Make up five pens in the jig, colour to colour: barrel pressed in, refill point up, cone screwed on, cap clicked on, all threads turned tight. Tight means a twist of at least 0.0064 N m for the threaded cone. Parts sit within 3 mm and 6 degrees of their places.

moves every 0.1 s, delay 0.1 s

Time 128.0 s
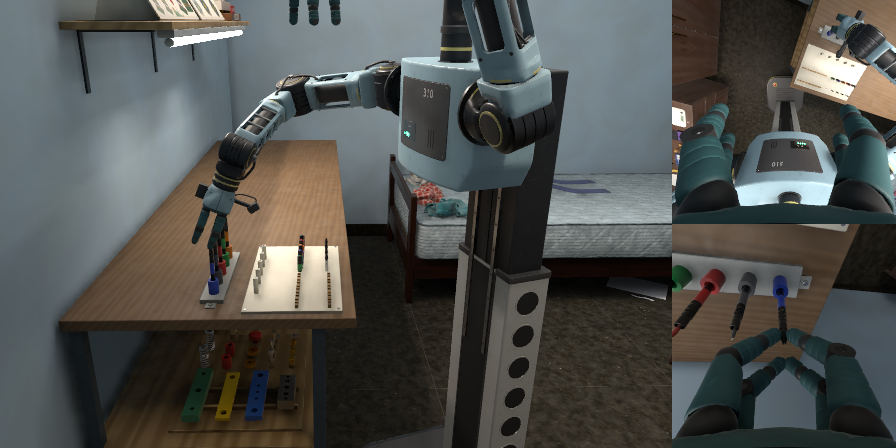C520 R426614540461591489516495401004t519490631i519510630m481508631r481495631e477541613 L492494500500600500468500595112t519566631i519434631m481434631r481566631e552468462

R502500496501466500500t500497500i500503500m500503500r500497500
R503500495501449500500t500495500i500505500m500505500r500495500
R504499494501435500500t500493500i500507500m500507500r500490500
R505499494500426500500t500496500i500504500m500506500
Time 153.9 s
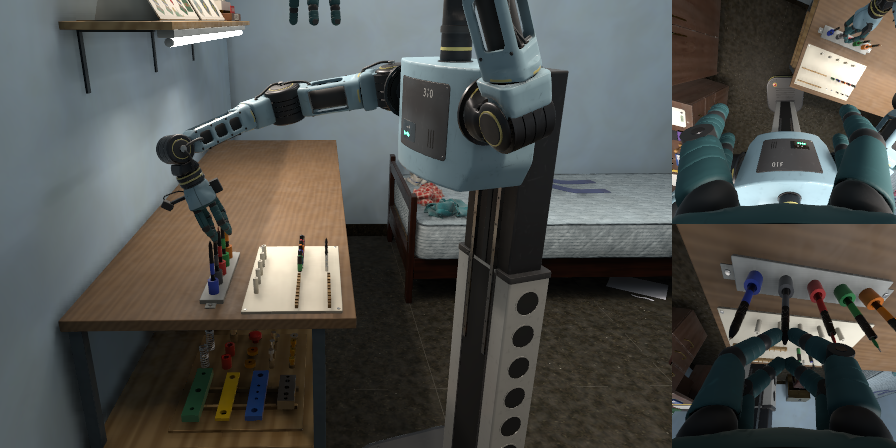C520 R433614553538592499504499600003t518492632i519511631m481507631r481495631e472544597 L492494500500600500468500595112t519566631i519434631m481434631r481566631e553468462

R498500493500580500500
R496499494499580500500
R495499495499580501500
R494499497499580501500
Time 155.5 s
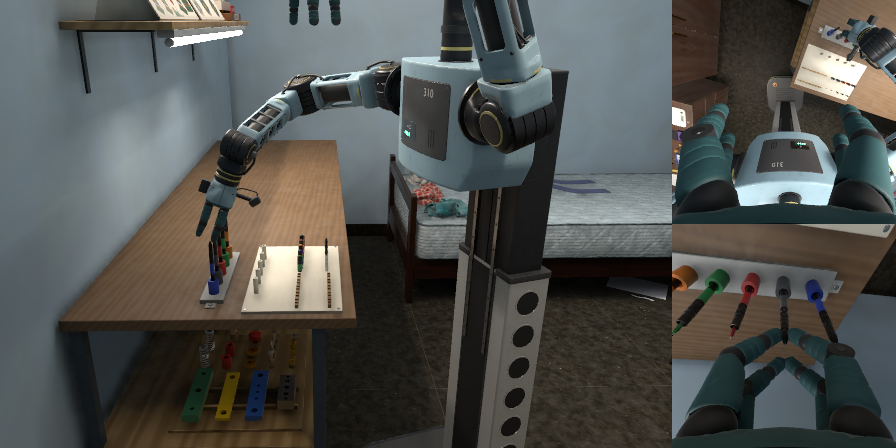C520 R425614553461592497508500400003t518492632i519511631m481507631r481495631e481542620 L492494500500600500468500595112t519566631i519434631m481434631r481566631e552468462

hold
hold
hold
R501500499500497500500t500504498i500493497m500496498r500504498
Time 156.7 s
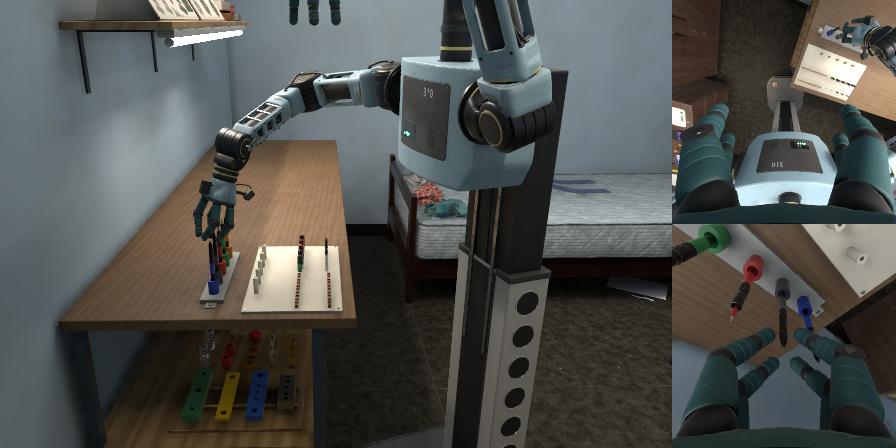C520 R427615551477593470579500439019t518483631i519518631m481516631r481485631e484540625 L492494500500600500468500595112t519566631i519434631m481434631r481566631e553468462

R507497496499419500500
R508497497499418500500e483505475
R509498498498418500500
R509498500498418500500
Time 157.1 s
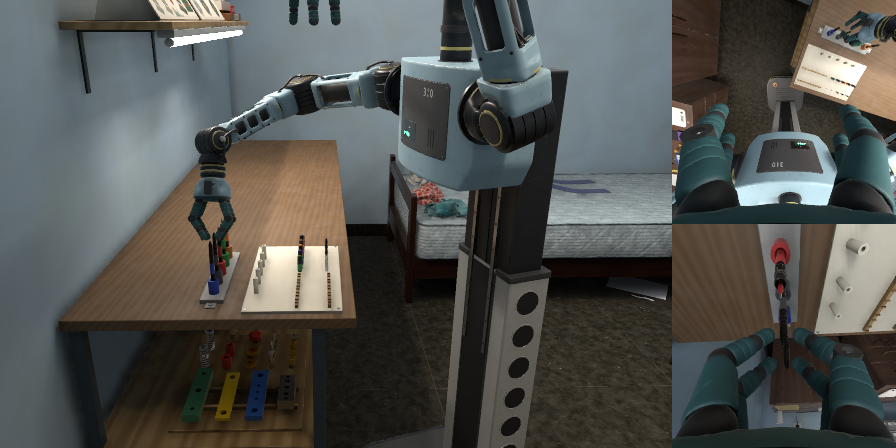C520 R429614550508593464598499519018t518483631i519517631m481516631r481484631e480542619 L492494500500600500468500595112t519566631i519434631m481434631r481566631e553468462

R509498501499418499500
R508498503499418499500
R507498504500418499500
R505498506500419500500
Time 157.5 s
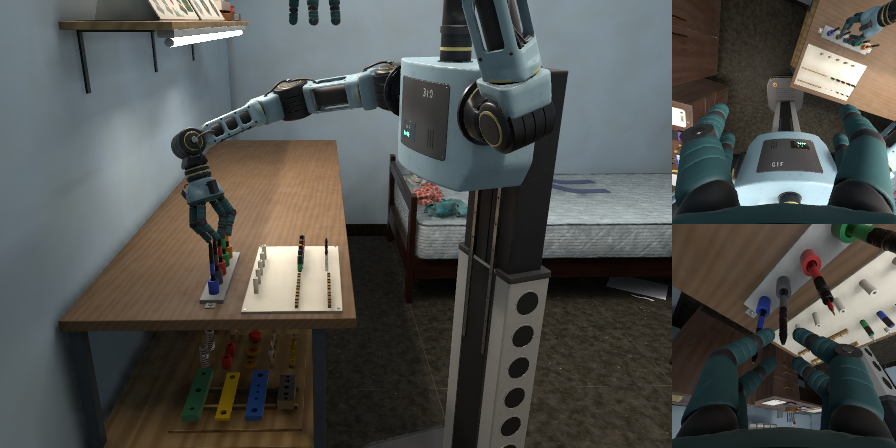C520 R432614552534592481550499586018t518483631i519517631m481517631r481484631e474544605 L492494500500600500468500595112t519566631i519434631m481434631r481566631e553468462

R504498507500419500500
R502498507501419500500
R500499507501419500500
R498499507501419500500e494490478
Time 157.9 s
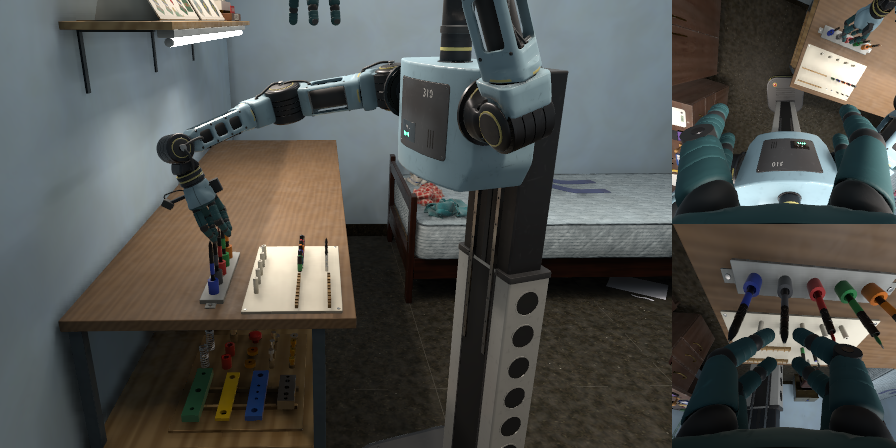C520 R433614555536592513468499595018t518483631i519517631m481517631r481484631e471543594 L492494500500600500468500595112t519566631i519434631m481434631r481566631e553468462

R496499506501419500500
R495499505501419500500
R495499503501419500500
R494499502502419499500
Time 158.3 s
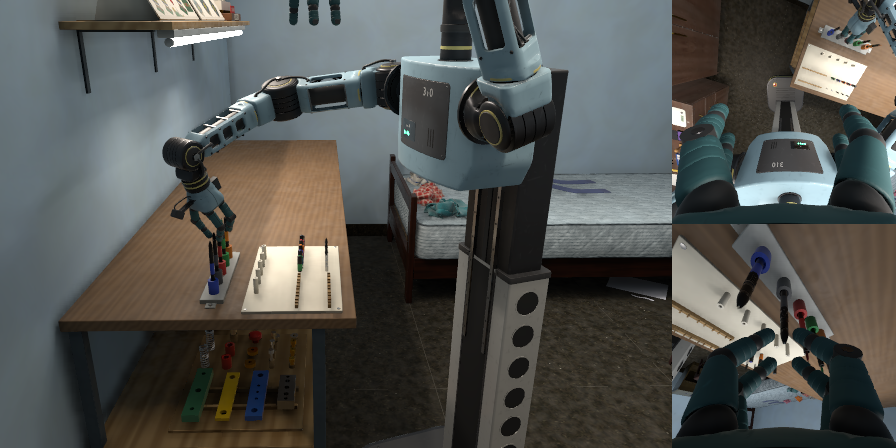C520 R430614557514592536408499538018t518483631i519517631m481517631r481484631e470539593 L492494500500600500468500595112t519566631i519434631m481434631r481566631e553468462

R494498500501419499500
R494498498501419499500
R495499497501421499500
R496499496501429500500
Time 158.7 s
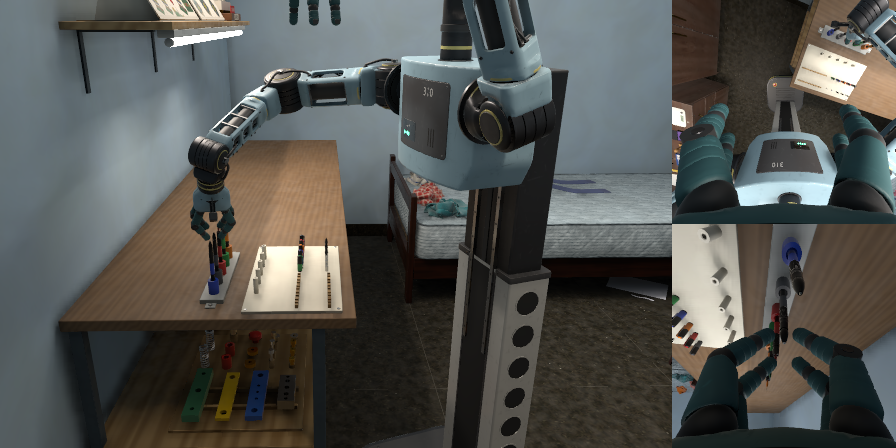C520 R427614557482592535410499456018t518483631i519517631m481517631r481484631e471536600 L492494500500600500468500595112t519566631i519434631m481434631r481566631e553468462

R498499496501440500500
R499499496500459500500
hold
hold
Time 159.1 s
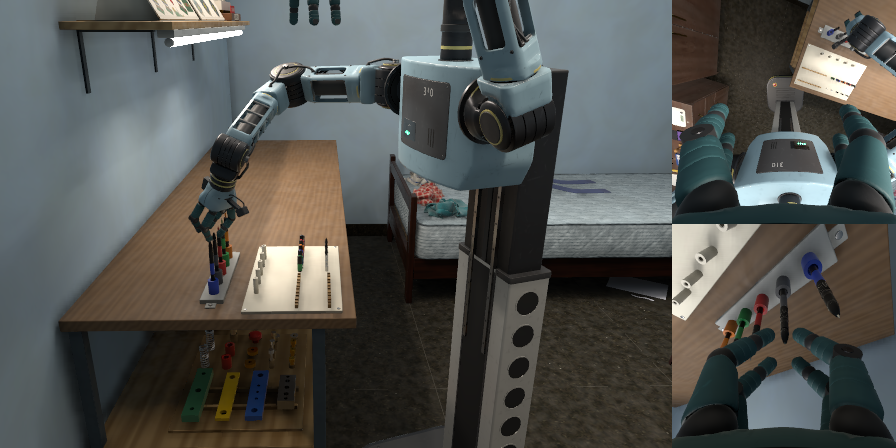C520 R426614555466592522445499417018t518483631i519517631m481517631r481484631e474534608 L492494500500600500468500595112t519566631i519434631m481434631r481566631e553468462

hold
hold
hold
hold
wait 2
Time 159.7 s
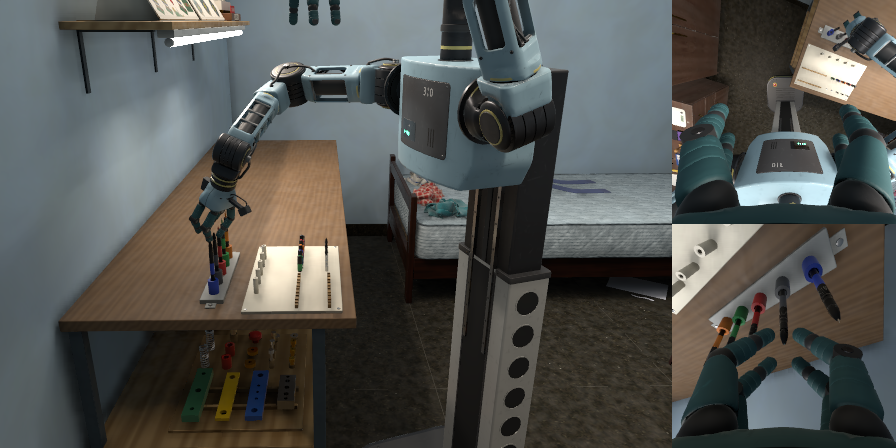C520 R426614555466592521447499415018t518483631i519517631m481517631r481484631e474534608 L492494500500600500468500595112t519566631i519434631m481434631r481566631e553468462

Rt500505500i500494500m500496500r500504500
hold
Rt500506500m500496500r500504500
Rt500506500i500494500m500496500r500505500
Rt500506500i500494500m500496500
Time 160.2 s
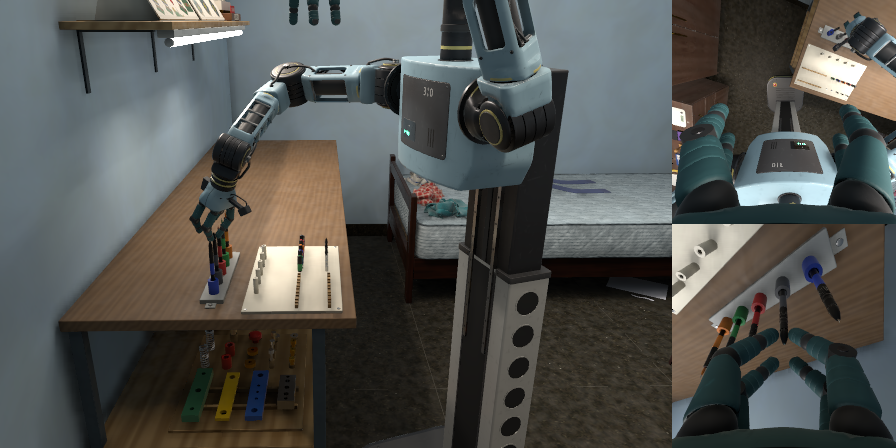C520 R426614555466592521447499415007t518489631i519512631m481513631r481487631e474534608 L492494500500600500468500595112t519566631i519434631m481434631r481566631e553468462

Rt500501499i500499499m500496500r500504500
Rt500500499i500500499m500496500r500505500
Rm500496500
Rm500496500r500504500
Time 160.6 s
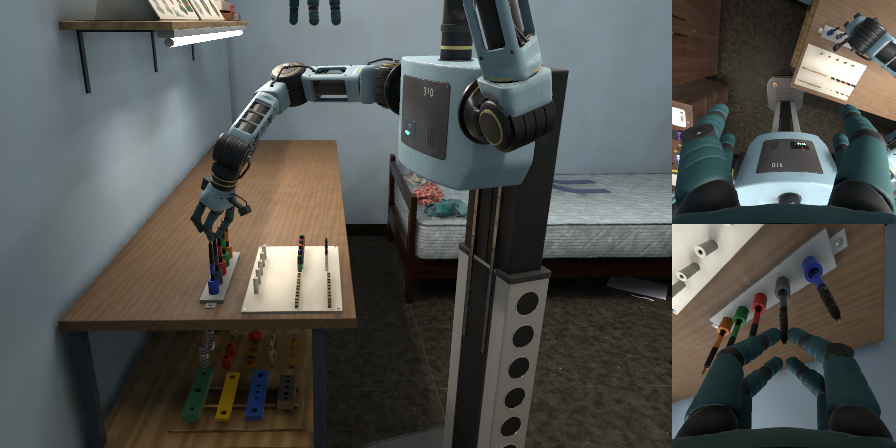C520 R426614555466592521447499415006t518489631i519511632m481508631r481492631e474534608 L492494500500600500468500595112t519566631i519434631m481434631r481566631e553468462

Rt500502500i500497499m500499500r500501500
Rt500505498i500492497m500495497r500506497
hold
R501499500500508500500t500505498i500492497m500494497r500506497
R502499501500521500500
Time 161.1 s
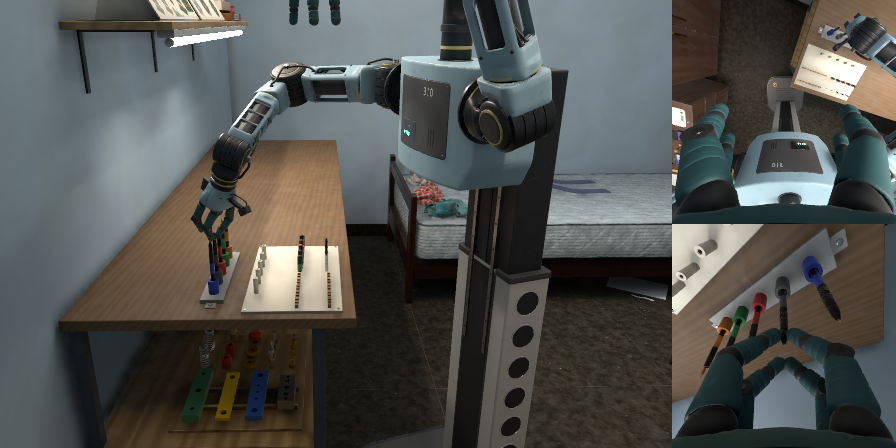C520 R426614555466592521447499415004t518490631i519510631m481507630r481494631e474534608 L492494500500600500468500595112t519566631i519434631m481434631r481566631e553468462

R504499502500540500500
R505499503501558501500
R507499502501570501500
R508498501501577501500e492510465
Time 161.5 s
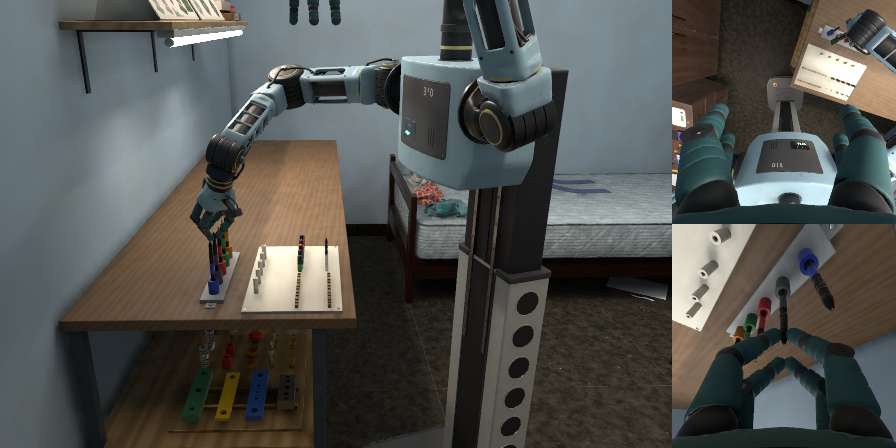C520 R427614557477592532417499444003t518490631i519510631m481507630r481495630e472536601 L492494500500600500468500595112t519566631i519434631m481434631r481566631e553468462

R510499500501580501500e493512466
R510499498501581501500e497512473
R510499497501581501500e498513478
R509499495500581501500
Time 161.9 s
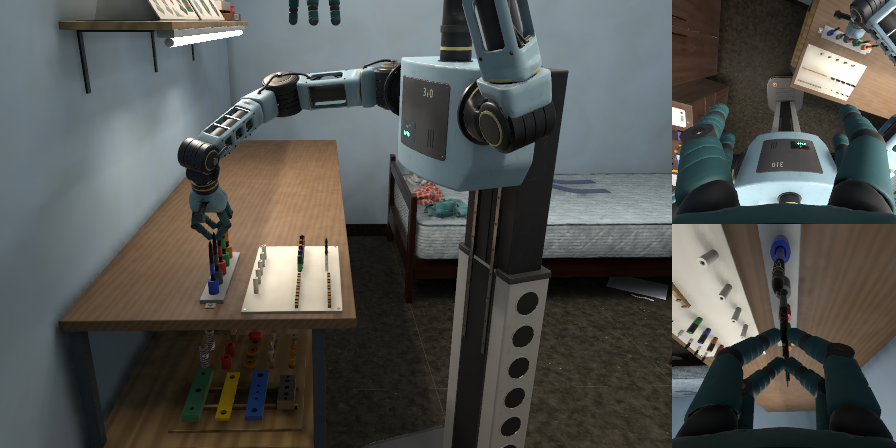C520 R430614557509592539403499524003t518490631i519510631m481507630r481495630e470540592 L492494500500600500468500595112t519566631i519434631m481434631r481566631e553468462

R507499495501581501500
R506499493501581501500
R504499493501581501500
R503499493500581501500
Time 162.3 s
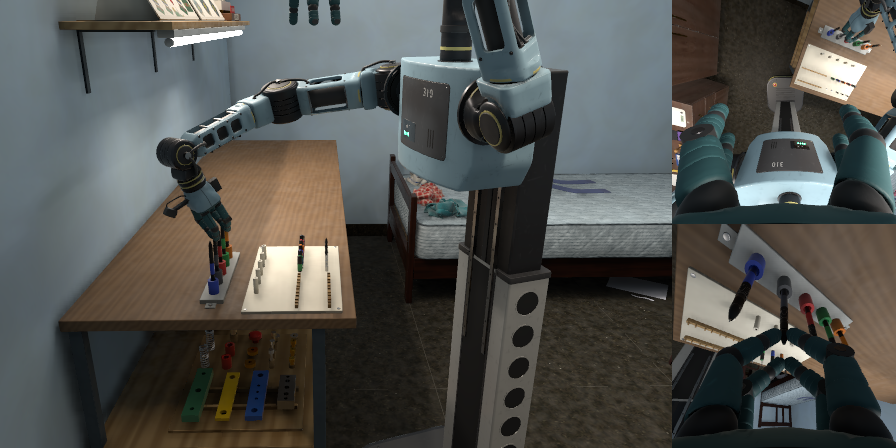C520 R432614555535592520455498589003t518490631i519510631m481507630r481494630e470543592 L492494500500600500468500595112t519566631i519434631m481434631r481566631e553468462

R501499493500581501500
R500499493500582501500
R498499494500582500500
R497499494500582500500e519497549
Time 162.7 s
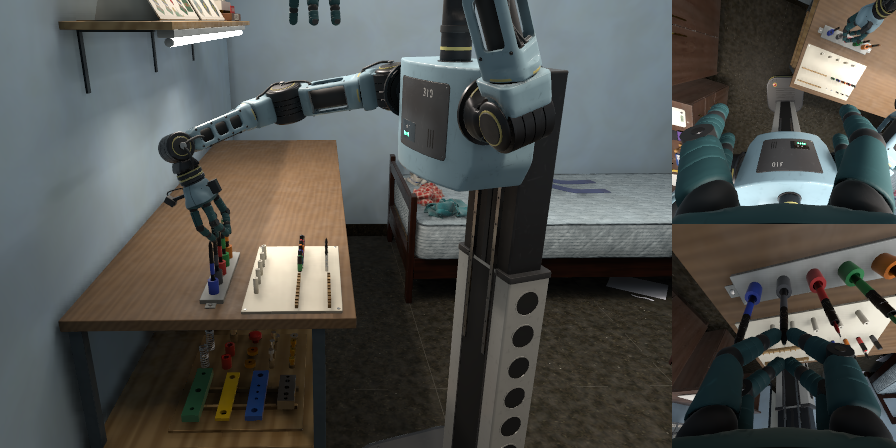C520 R432614552536592488537498593003t518490631i519510631m481507630r481494630e474544604 L492494500500600500468500595112t519566631i519434631m481434631r481566631e553468462

R496499495500582500500e521493548
R495499496500582501500
R495498497499582501500
R495498499499582501500
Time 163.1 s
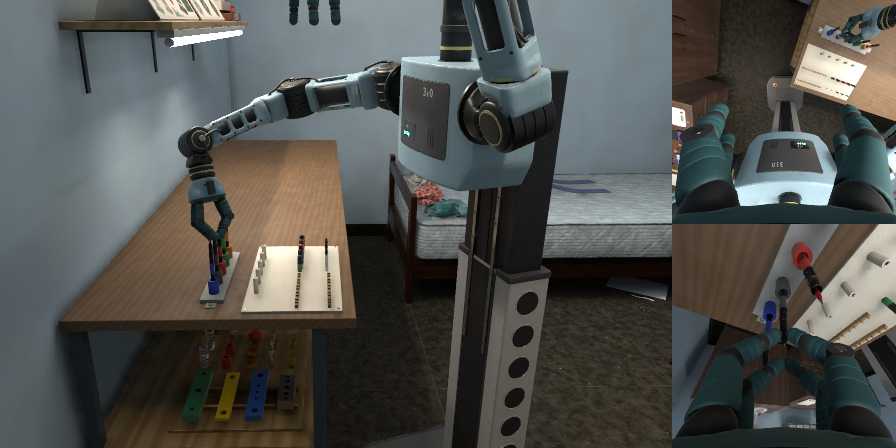C520 R430614550513593466595498532003t518490631i519510631m481507630r481494630e480542618 L492494500500600500468500595112t519566631i519434631m481434631r481566631e553468462

R495498500498582501500
R495499501498581501500
R496499502498581501500
R497498503498582501500
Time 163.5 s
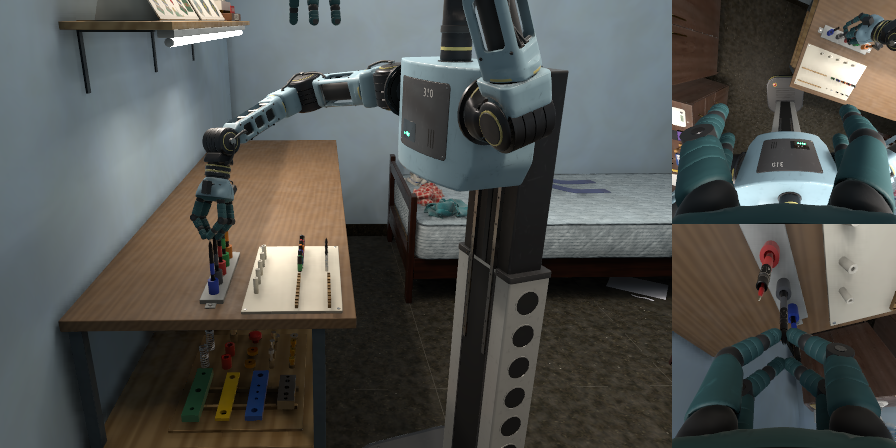C520 R427614551481593468586500450003t518490631i519510631m481507630r481494630e484540625 L492494500500600500468500595112t519566631i519434631m481434631r481566631e552468462

R497498504499577502500e491501488
R498498504499569502500e487502482
R498498503500552502500
R499498502500533502500
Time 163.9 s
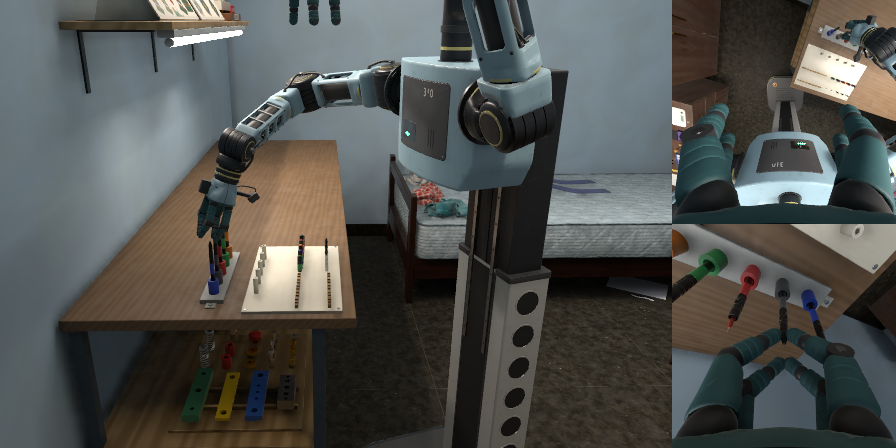C520 R426614553463592490526500403003t518490631i519510631m481507630r481494630e482540621 L492494500500600500468500595112t519566631i519434631m481434631r481566631e552468462

hold
hold
hold
hold
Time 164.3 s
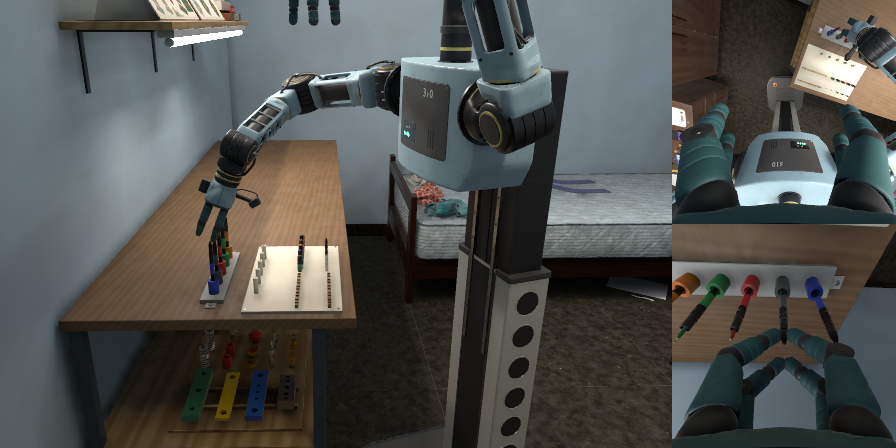C520 R425614553461592498505500400003t518490631i519510631m481507630r481495630e481541619 L492494500500600500468500595112t519566631i519434631m481434631r481566631e552468462

hold
hold
R502499499500497500500t500502499i500497499m500497499r500503499
R502499499500492500500t500501500i500501500m500499500r500499500
R502499497500480500500t500498500i500502500m500502500r500498500
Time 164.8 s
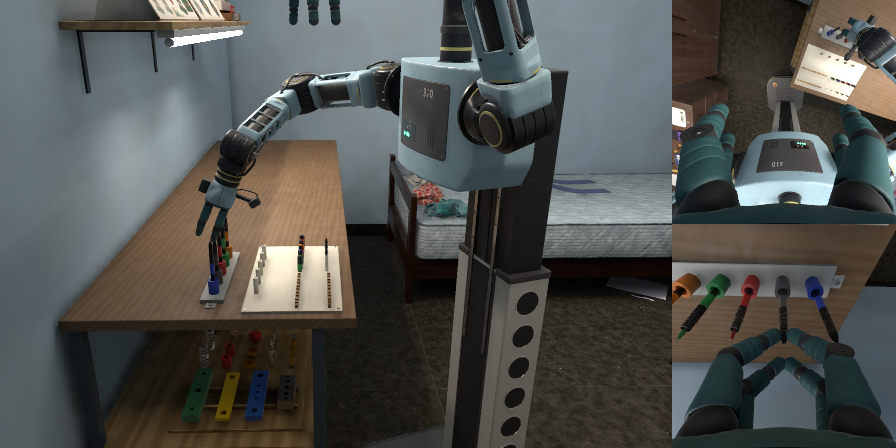C520 R425614553461592497507500400004t518490631i519510631m481507630r481494631e481541620 L492494500500600500468500595112t519566631i519434631m481434631r481566631e552468462

R502499496500466499500t500496500i500504500m500504500r500496500
R503499495500449499500t500493500i500506500m500508500r500491500
R504499495500436499500t500493500i500505500
R505499494499426499500t500497500i500503500
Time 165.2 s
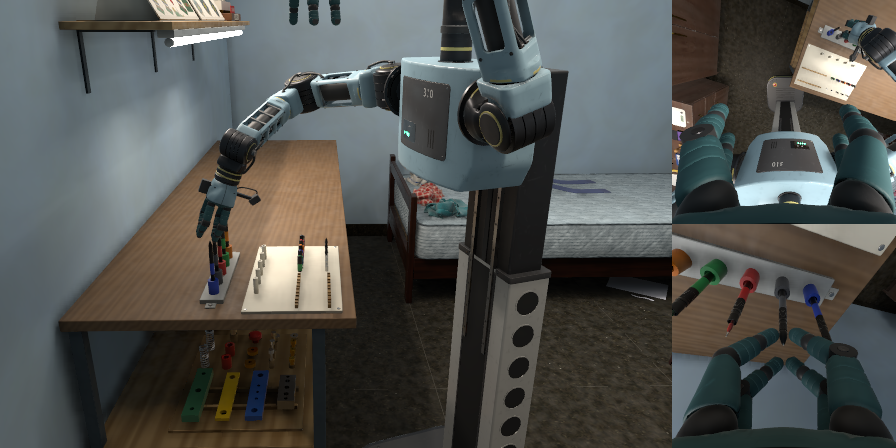C520 R426614552466593484541500409014t518485631i519515631m481512631r481489631e483540624 L492494500500600500468500595112t519566631i519434631m481434631r481566631e552468462

R506499494499422500500m500503500
R507498496499420500500r500498500
R508498496498419500500e488504483
R509498497498418499500
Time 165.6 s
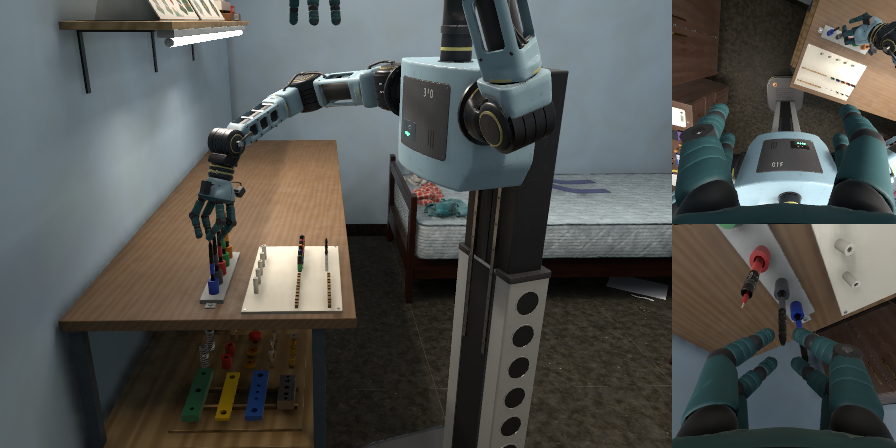C520 R428614550489593465594499466017t518483631i519517631m481516631r481484631e483541623 L492494500500600500468500595112t519566631i519434631m481434631r481566631e552468462

R509498498498418499500
R509497500498418499500
R509498502498418499500
R508498503499418499500
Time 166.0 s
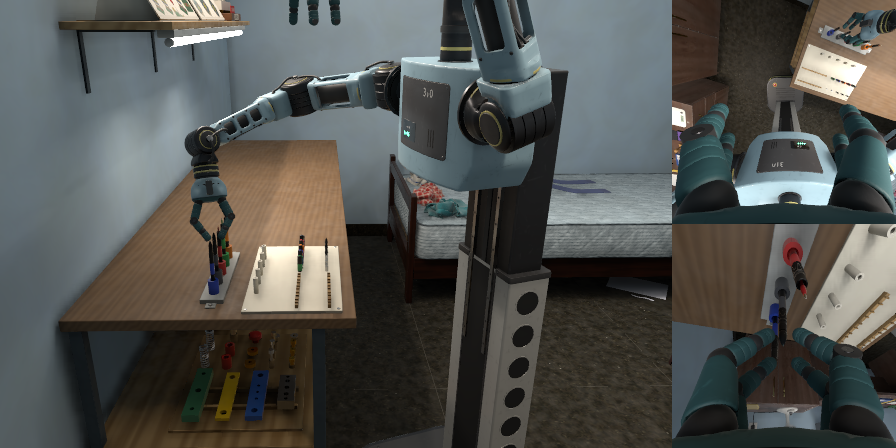C520 R431614550520593468587498549017t518483631i519517631m481516631r481483631e477543612 L492494500500600500468500595112t519566631i519434631m481434631r481566631e553468462

R507499504499419499500
R505498505500419499500
R503498506500419499500
R501498507500418499500
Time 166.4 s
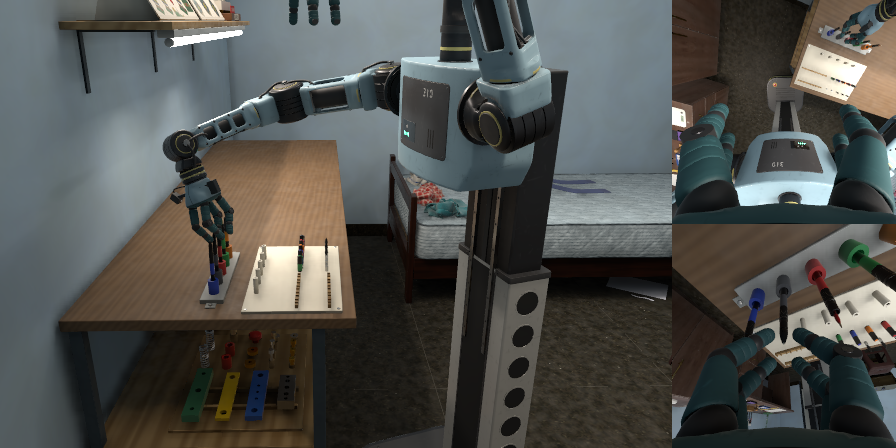C520 R433614552539592494521498598017t518483631i519517631m481516631r481483631e472544597 L492494500500600500468500595112t519566631i519434631m481434631r481566631e553468462

R500499507501418499500
R499499507501419500500e495490481
R497499506501419500500
R496499505500419500500
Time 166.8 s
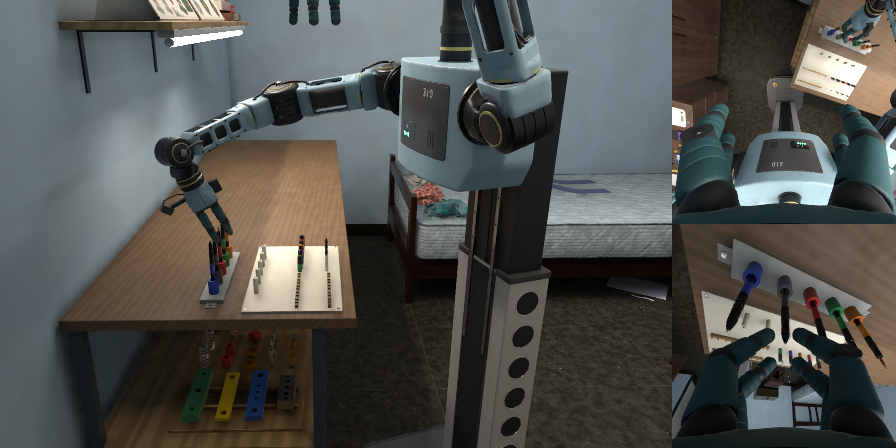C520 R432614555531592525440498580017t518483631i519517631m481516631r481483631e470542591 L492494500500600500468500595112t519566631i519434631m481434631r481566631e553468462

R495499504500419499500
R494499502500419499500
R494499500501419499500
R494499499501419499500
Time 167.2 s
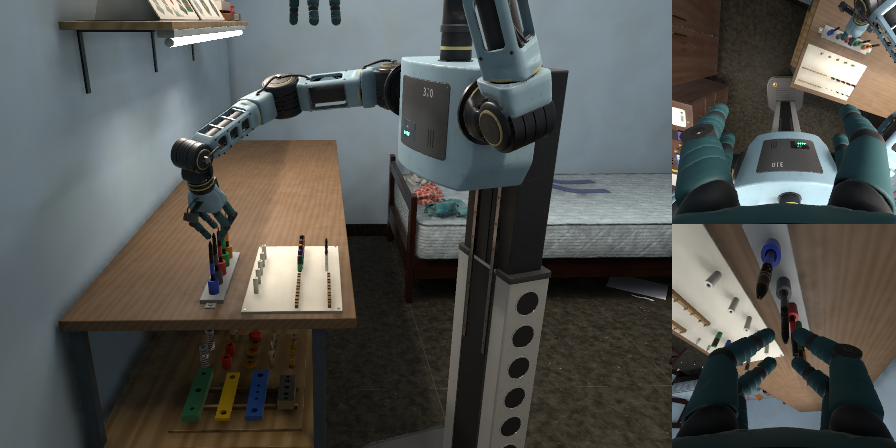C520 R429614557501592540400498507017t518483631i519517631m481516631r481483631e470538595 L492494500500600500468500595112t519566631i519434631m481434631r481566631e553468462

R495499497501421499500
R496499496500429499500
R498499496500441499500
R499499497500460499500
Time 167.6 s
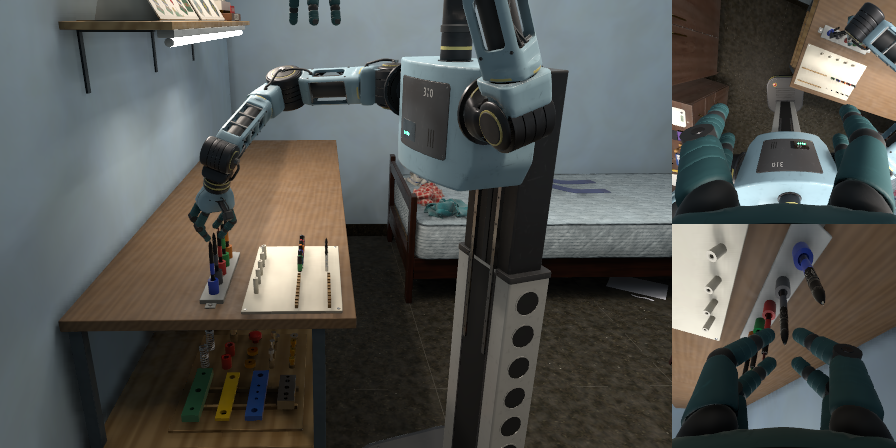C520 R427614556472592529426499432017t518483631i519517631m481516631r481483631e473534605 L492494500500600500468500595112t519566631i519434631m481434631r481566631e553468462

R500499498
hold
hold
hold
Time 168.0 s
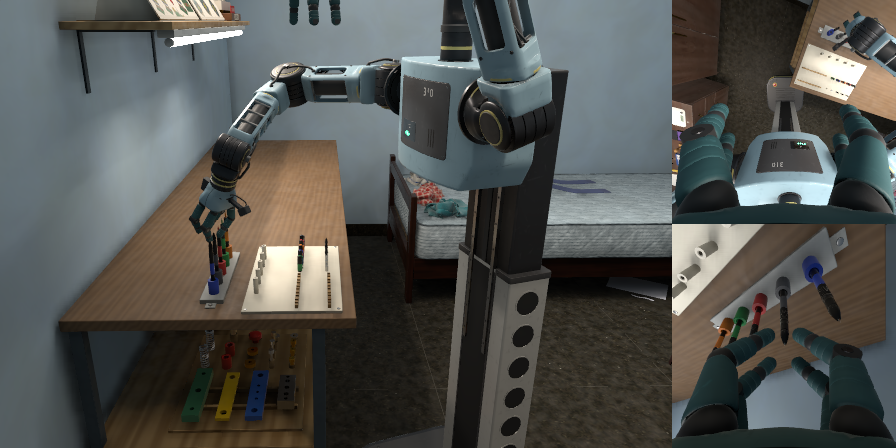C520 R426614555466592521446500416017t518483631i519517631m481516631r481483631e474534608 L492494500500600500468500595112t519566631i519434631m481434631r481566631e553468462

hold
hold
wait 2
Rt500505500i500494500m500496500r500505500
hold
